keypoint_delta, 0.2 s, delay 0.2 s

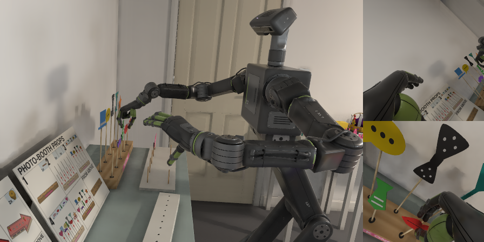R -246 429 1528, -8 100 -5, -100 -8 3, 19, tips 15 30 124, 24 64 126, 7 63 126, -10 41 60, -21 39 55. L -31 264 810, -57 62 54, 45 79 -42, 96, tips 15 12 123, 21 -106 124, 4 -106 125, -13 -107 122, -28 -104 102. Base. Camera 1371, 2 24 97, 100 -8 0

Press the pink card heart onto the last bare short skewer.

R500491500495500499504501499t500501500i500499500m500501500r500501504l500500503 L500500500500500500500501500 B500500500
